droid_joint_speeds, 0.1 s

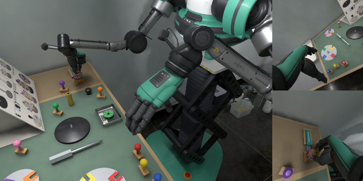R joints 41 -1 9 67 -43 -115 102, 509 -359 81, 1 1 -100, -54 -84 -2, 18, tips 15 29 125, 24 63 125, 6 62 125, -10 42 56, -22 42 51. L joints 23 56 -5 128 50 -92 33, 448 288 268, 0 0 -100, -100 0 0, 96, tips 15 12 123, 21 -106 124, 4 -106 125, -12 -107 122, -28 -104 102. Torso joints 318. Base. Camera 648 613 640, -35 -71 -60, -89 46 -2

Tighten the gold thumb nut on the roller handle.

[-0.57, 0.15, -0.33, 0.87, 0.24, 0.41, -1.18, 0.80, -0.007, -0.032, 0.005, 0.001, 0.021, 0.001, 0.000, 0.016, 0.001, 0.000, 0.000, 0.000, 0.000, 0.000, 0.000, 0.00, 0.00, 0.00, 0.00, 0.00, 0.00, 0.00, 0.00, 0.000, 0.000, 0.000, 0.000, 0.000, 0.000, 0.000, 0.000, 0.000, 0.000, 0.000, 0.000, 0.000, 0.000, 0.000, 0.000, 0.000, 0.000, 0.00]
